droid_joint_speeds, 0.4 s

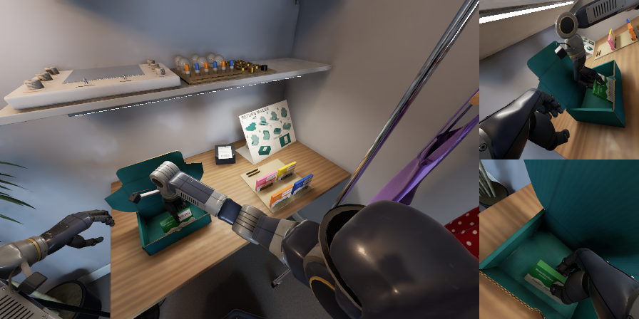R joints -5 50 -33 64 22 -97 29, 531 -4 59, -46 -1 -89, 88 11 -45, 11, tips 16 32 125, 21 58 126, 4 58 126, -12 58 122, -28 58 109. L joints 0 32 28 93 43 -100 -61, 538 198 150, 24 -28 -93, -60 71 -37, 33, tips 14 -23 124, 21 -70 125, 4 -70 125, -13 -72 122, -28 -73 110. Torso joints 580. Base. Camera 107 -43 651, 66 -40 -64, -52 -86 0

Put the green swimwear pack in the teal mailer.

[0.11, -0.26, -0.13, 0.34, -0.29, 0.30, 0.07, 0.61, 0.000, -0.043, -0.001, 0.000, 0.040, 0.000, 0.000, 0.039, 0.000, 0.000, 0.042, 0.000, -0.001, 0.048, 0.000, 0.00, 0.00, 0.00, 0.00, 0.00, 0.00, 0.00, 0.67, 0.000, 0.000, 0.000, 0.000, 0.000, 0.000, 0.000, 0.000, 0.000, 0.000, 0.000, 0.000, 0.000, 0.000, 0.000, 0.000, 0.000, 0.000, 0.000]
